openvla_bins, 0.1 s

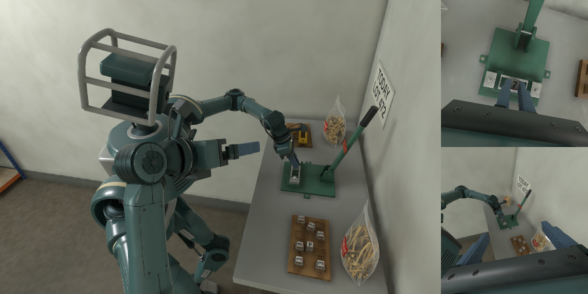R 21 3 558, 67 -10 73, 73 -4 -68, 110. L 295 63 1058, 49 75 43, -26 60 -76, 16. Base. Camera 1671, -10 -79 -60

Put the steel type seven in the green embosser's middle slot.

128 128 128 128 128 128 255 128 130 130 128 128 128 0 128 128 128
